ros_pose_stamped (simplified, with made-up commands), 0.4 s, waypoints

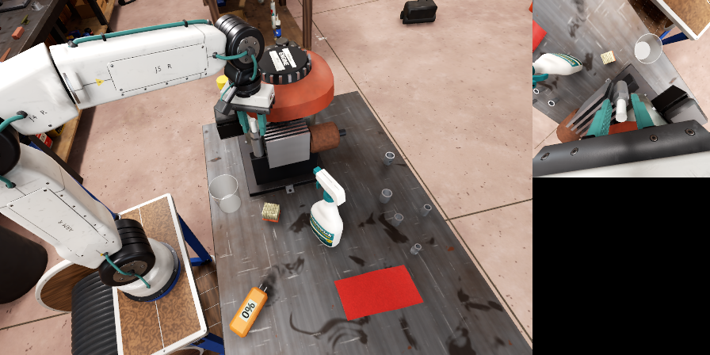R 667 47 308, 0 0 -100, -75 66 0, 35. Camera 535 -453 795, 16 57 -81, 91 -40 -11
pose: {position: {x: 0.6666, y: 0.0473, z: 0.3078}, orientation: {x: 0.412, y: -0.911, z: 0.001, w: 0.001}}
gripper: {position: 0.0349}

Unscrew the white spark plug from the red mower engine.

pose: {position: {x: 0.6667, y: 0.0472, z: 0.3095}, orientation: {x: -0.009, y: -1.000, z: -0.003, w: 0.000}}
